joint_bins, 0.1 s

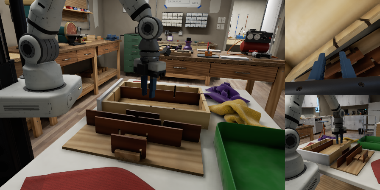R joints 21 23 118 1 39 -64, 486 -148 118, 1 0 -100, 67 -74 0, 27. Torso joints 480. Camera 411 -771 345, 8 93 -35, 100 -8 3

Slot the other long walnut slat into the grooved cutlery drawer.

135 130 127 128 128 157 62 128
